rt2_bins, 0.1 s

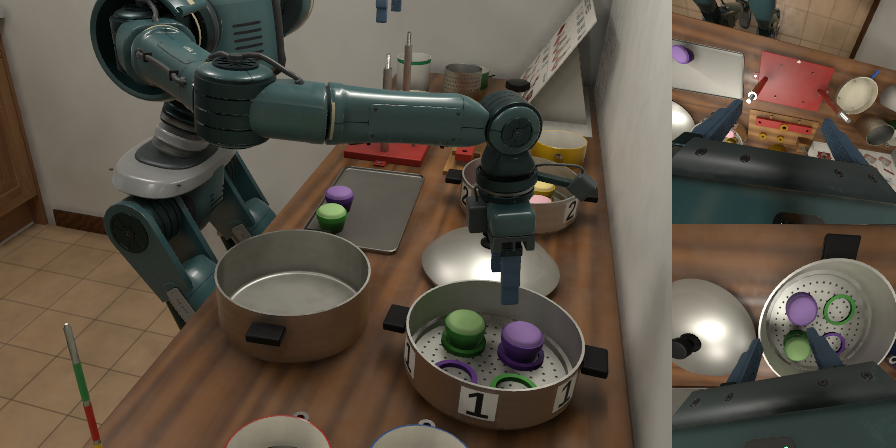R 594 -321 98, 11 2 -99, 26 -97 1, 62. L 282 281 298, 0 0 -100, 0 100 0, 110. Base. Camera 601 -1021 552, -27 83 -49, 95 32 0

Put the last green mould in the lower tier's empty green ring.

0 110 141 129 125 134 137 110 128 128 128 128 128 128 0 128 128 128
